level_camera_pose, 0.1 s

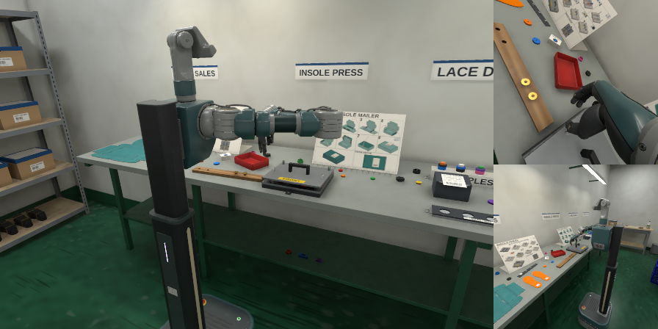R 60 463 1384, 2 100 -2, -10 2 99, 36, tips 15 22 124, 24 73 126, 7 73 126, -10 40 66, -22 39 59. Base. Camera 603, -2 35 93, 100 4 0
R515616596502600498490502599036t500500500i500500500m500500500r500500500l500500500 B500500500

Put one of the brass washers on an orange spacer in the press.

R500618599501600499463501593036
